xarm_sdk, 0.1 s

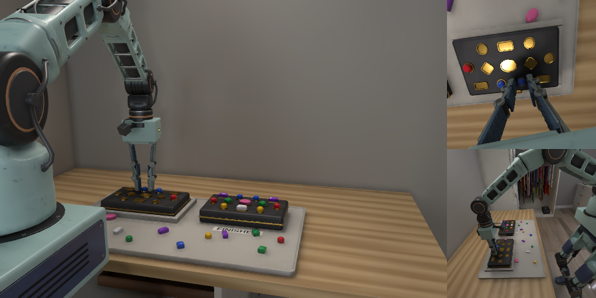R 652 103 69, 0 0 -100, -12 99 0, 25. Base. Camera -350 -375 417, 95 23 -23, 24 -97 0
arm.set_servo_cartesian([652.3, 102.7, 68.8, -179.9, -0.3, -172.8])
arm.set_gripper_position(151)
base.move(0.0, 0.0, 0.0)

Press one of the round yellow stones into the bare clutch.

arm.set_servo_cartesian([650.7, 103.2, 72.3, -179.9, -0.3, -172.8])
